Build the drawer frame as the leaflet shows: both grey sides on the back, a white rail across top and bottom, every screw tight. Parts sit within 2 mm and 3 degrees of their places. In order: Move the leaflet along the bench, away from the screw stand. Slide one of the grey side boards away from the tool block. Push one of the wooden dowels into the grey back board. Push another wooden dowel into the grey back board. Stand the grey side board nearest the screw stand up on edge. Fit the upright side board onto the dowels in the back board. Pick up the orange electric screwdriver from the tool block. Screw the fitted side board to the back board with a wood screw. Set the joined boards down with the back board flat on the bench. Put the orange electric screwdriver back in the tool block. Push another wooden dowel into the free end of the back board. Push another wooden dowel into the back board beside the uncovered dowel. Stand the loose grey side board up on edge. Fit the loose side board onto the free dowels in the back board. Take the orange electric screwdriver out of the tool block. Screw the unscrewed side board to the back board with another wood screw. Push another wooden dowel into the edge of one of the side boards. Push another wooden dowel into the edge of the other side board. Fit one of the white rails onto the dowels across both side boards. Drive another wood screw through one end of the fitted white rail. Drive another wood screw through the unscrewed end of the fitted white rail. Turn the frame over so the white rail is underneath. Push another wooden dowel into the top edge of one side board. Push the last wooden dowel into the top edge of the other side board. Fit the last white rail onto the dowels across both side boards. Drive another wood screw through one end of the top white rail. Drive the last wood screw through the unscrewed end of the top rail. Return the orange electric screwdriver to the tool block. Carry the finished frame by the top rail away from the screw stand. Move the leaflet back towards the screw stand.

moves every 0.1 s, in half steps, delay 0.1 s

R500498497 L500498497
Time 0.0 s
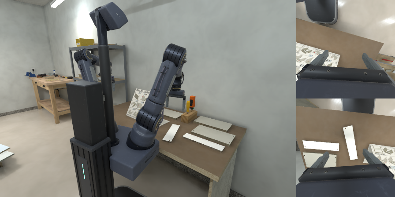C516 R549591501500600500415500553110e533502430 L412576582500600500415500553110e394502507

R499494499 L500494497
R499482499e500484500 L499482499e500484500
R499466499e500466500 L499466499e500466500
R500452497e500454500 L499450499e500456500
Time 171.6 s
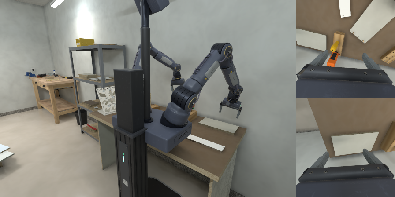C516 R655614517509593535423484562110e608499470 L572581576518598507420510559110e495485555

R582562568523496499500 L597464436505508486500
R588544577518496498500 L610508453503508485500
R583536569517496497500 L611540471505506486500
R565526556514498498500 L608566486505506486500
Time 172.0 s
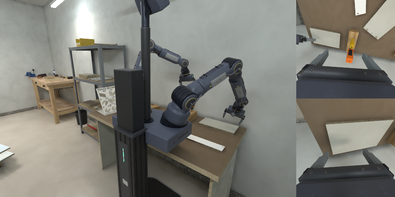C516 R671629529508587549421475556110e623520471 L591573563527596510425515564110e504485550

R545516537510500500500 L600578497505508486500
R520504519506500499500 L590588508503508485500
L582594516503508485500e578576521
R499496502 L577602523503508485500e574586523
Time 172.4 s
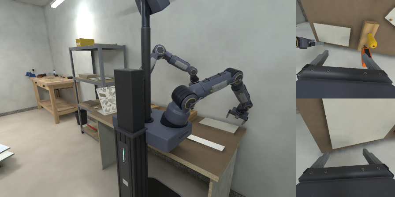C516 R681634538507583555421471553110e627533474 L614589562536593511430519568110e523497551

L573604525503506485500e569590520
L567606530505506486500e563596518
L563608532505506486500e555606522
L560606533503508485500e548612522
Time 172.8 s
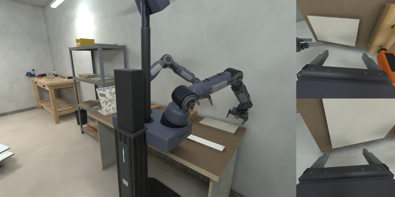C516 R682634539507583556421471553110e627533474 L630610566545589511435524572110e538515555

L555596529503506485500e538612519
L541574525504504488500e526592511
R497498498 L524550517503504492500
L512522511
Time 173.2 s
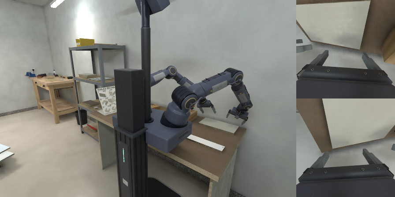C516 R682634539508583556421471554110e627533474 L642631572553584511441528576110e546536558

L501508506
hold
hold
hold
hold
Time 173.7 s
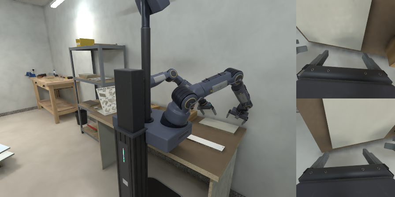C516 R681634538507583556421471553110e627533474 L644634573555583511442528576110e547541559

R497496500
hold
hold
R497498500
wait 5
R493516503 L497518498500498500500
R489536505500498500500 L497538498
R489548505 L500548497
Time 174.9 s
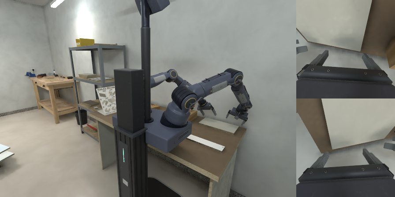C516 R681636539507583556420471553110e627533475 L643637573554583511441528576110e547541558

R489544505 L501542498
R487530508498500499500 L503530492
R485516511 L508516489501498498500
R481506513 L510504485
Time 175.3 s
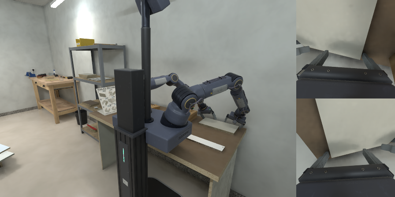C516 R679644541507583555420472553110e629540476 L645645572554583511441528576110e549549557

R481502513 L512500484
R480500515
L510498483
hold
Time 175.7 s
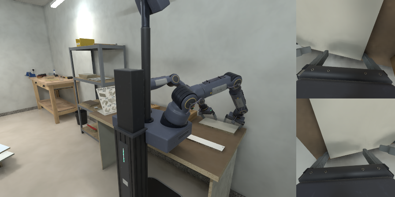C516 R679645541510584554420474555110e628539477 L645645572553584514439525575110e551550554

hold
R478472514 L508472481
R476446513 L507446480
R476426513 L507422480495504494500
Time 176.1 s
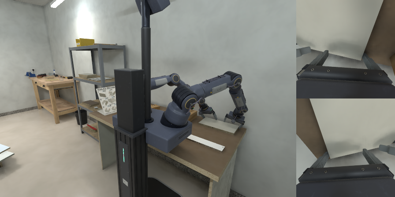C516 R679642540510584553421475555110e628538477 L645643572552584515439525575110e551549554

R473424510 L503418478
R473422507e481446496 L501414474
R469424502e479444492 L498418469
R460430494e478444482 L488426462
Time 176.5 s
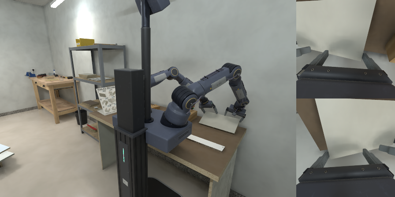C516 R677627539510584553420475555110e624525475 L644628570553584514439526575110e548536554

R452434485507494505500 L480432452497504493500
R443448477513494499500 L472446443503504490500
R441462473517496493500 L469460436510504483500
R443476474524496487500 L469476436513506478500
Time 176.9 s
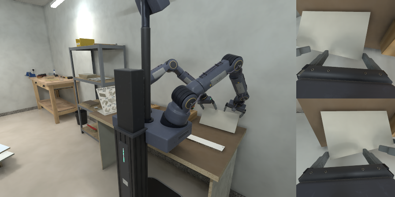C516 R671616532512582556420475554110e620513468 L638616564555582517440525576110e545520548

R446482479528494485500 L471484440516506474500
R447490485528494485500 L477492447515506476500
R449496488525492486500 L480496452516504477500e515538320
R451494492525492486500 L484498457515504476500
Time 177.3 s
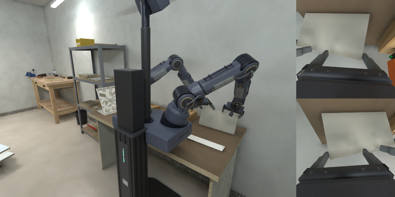C516 R664614524523570567417479551110e623514442 L630614556565570528443521580110e548513515

R453494491525492486500 L484498457515506476500
R457494491524492487500e493638372 L487498459513508478500
R466494500517492493500e490594424 L495498469507508483500
R476494510511492498500e497532480
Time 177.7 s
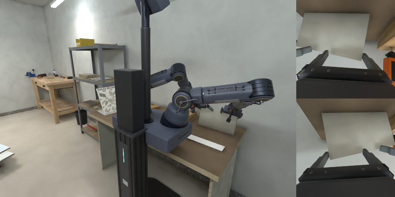C516 R659613519531557576414483548110e624539411 L625613550574556537446516582110e548527484

Re505494511 L509498487496506495500
hold
hold
R488496506 L501498491
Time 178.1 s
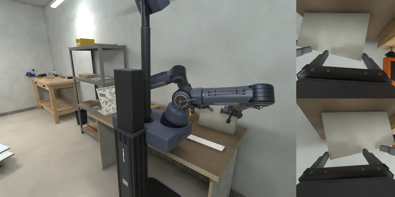C516 R659613519532556577414483548110e623544407 L625613550574555538446516582110e547529480

R497496498 L494498498
R505496493 L488498506
R509494484 L480496511
R499482470 L466484500
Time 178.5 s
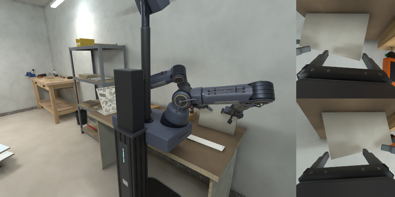C516 R659613518529555578413482545110e623541408 L624613551576554535448518584110e548529481

R483466458500498500460 L450466487498498499500e472466478
R467446477500486497460 L438444488497490500500e456446471
R458436507499472494460 L430428502494480501500e446426479
R448440556494454491500 L429410531490462500500
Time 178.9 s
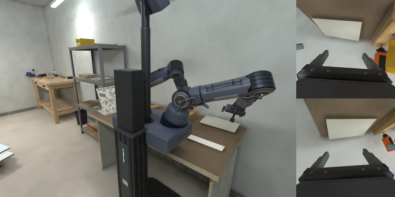C516 R656605513524555580410483539110e618530406 L613605549575555538445520581110e542522478

R441456590489440487460 L428400552487448501500
R437476595485432487460 L424404569483440503500
R435494577479432488472 L418414574480440503500
R439506558472436485500 L410426578477442501500
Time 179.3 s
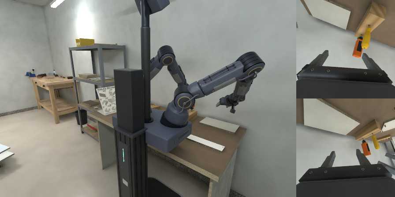C516 R644598530493561579400492497060e619512428 L598585561556561556419526552110e528501480

R447514543466440483500 L403436581476442503500
R460518528461444479500 L398446585473442503500
R477522515457446477500 L398454585470446504500e456450579
R493520507454452472500 L397462586469448502500e456456589
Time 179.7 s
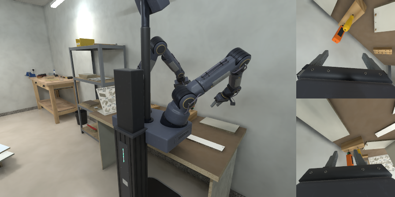C516 R634601537473581553410499456051e618506451 L578573577530573561405531510110e517487492

R508516503451458465500 L394468587467448501500
R523508502453466462500 L394476584464450499500
R533502502456472461500 L395480582463452496500
R530500502466480466500 L396486583462456495500
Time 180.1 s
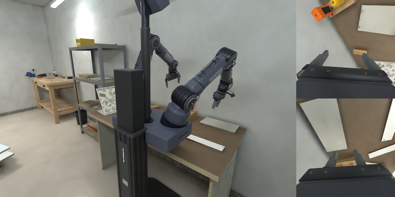C516 R638604538486598515426500433051e612504471 L556567595510587548410528468110e507479511

R522498503477488474500 L398488582462458495500
R512498501489494487500 L402492580461462492500
L409494573465466490500
L429496555474474491500
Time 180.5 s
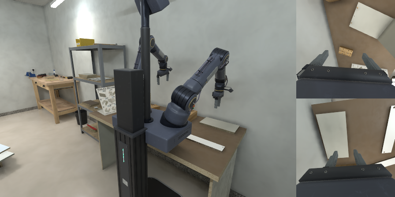C516 R642604539500600500432500427051e607504481 L535565612504597523425518436110e500478531

R496500499500500500500 L453498535482484494500
L476498517490492497500
hold
R500498497
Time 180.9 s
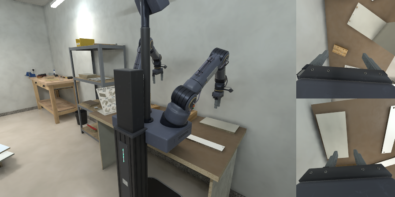C516 R642604539500600500432500427051e607504481 L526564619506599512433513427110e498480542

L500500497
hold
hold
R498500499 L500500497
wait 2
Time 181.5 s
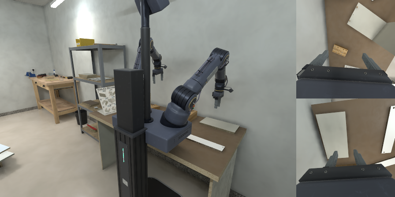C516 R642604539500600500432500427051e607504481 L526565619506599512433513427110e498480542

hold
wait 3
R513510499506514499540 L509474494501506498500
R527520500512530501540 L523444489502512497500
R546534498519548504540 L539414483502520497500
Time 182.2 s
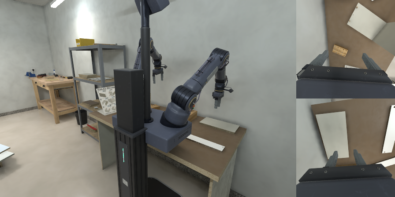C516 R643605539500600502429501429051e608505481 L527563619506599512432513428110e497480541

R558540502527560504540 L547394479502524497500
R566546503528566505540 L556386476503528495500
R566546503527568510535 L565388475505528493500
R566546503528568513500 L575398470503528495500
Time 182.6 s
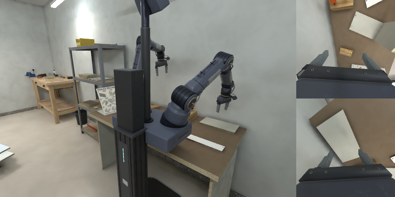C516 R654614540501598518407507464089e614511479 L537542615511599513421517441110e494478538

R566546503528566515500 L589408465503530495500
R566548503530566519500 L602422460505530493500
R566546503531564522500 L612440457505530493500e564522504
R563542501530560524500 L616466455505528493500
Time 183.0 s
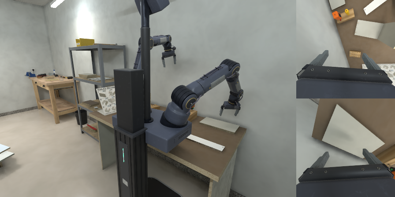C516 R669624541503593537401498514110e623522475 L556522608518597513411522459110e499479538

R560538501530556524500 L622488452506528495500
R545528502523542519500 L620510453506530495500
R529518501515528513500 L616528455507530493500
R514508500508516506500 L612550457507528493500
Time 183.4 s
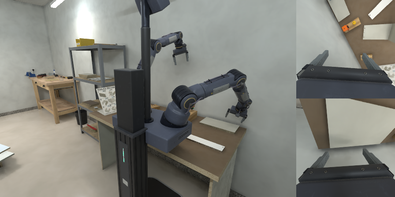C516 R682633541506584553416475548110e630536469 L581519599524596513406526480110e513485539

L605566459507528493500
L595582462507528493500
L585590467510528493500
L574598472510528493500
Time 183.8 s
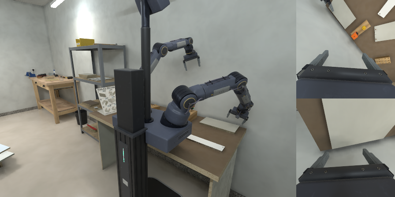C516 R684634541507583556420471553110e631539469 L605532590530594512405530501110e524491537

L569606473510528493500e541532487
L562612478510526493500e541534490
L559616478512526494500
L553614481512526494500
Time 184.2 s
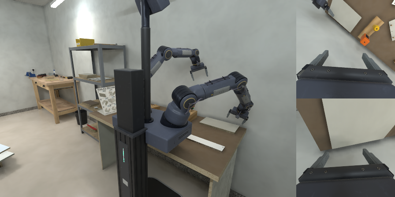C516 R684634541507583556420471553110e630538469 L621555585537592512409534523110e533498535

L547620482512526494500
L540622485512526494500
L536624487512526494500
L533624489513526492500
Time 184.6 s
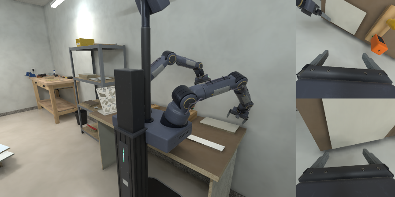C516 R684634541507583556420471553110e630538469 L632580581543589513416534543110e540506536

L530626489515524493500
L527628490515524493500
L527626490515526493500
L526622491512524494500
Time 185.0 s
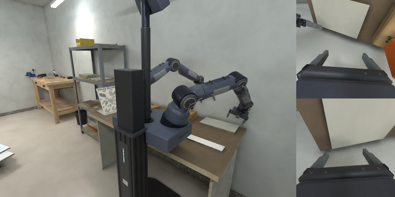C516 R684634541507583556420471553110e630538469 L639607578549586513427532560110e548520540

L523612492512522494500
L517588493511518495500
L511560495507512497500
L504524498504506498500
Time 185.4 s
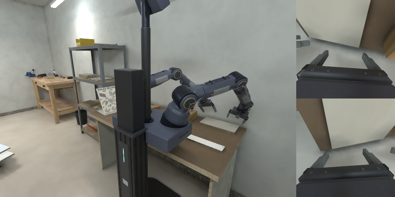C516 R684634541507583556420471553110e630538469 L645631577554584512439529574110e553537544

L498508499501502498500
hold
hold
hold
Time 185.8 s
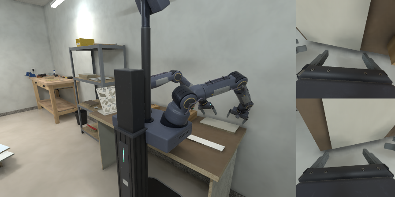C516 R684634541507583556420471553110e630538469 L646634576555583512441528576110e553540545

hold
R496496502 L496494502
hold
hold
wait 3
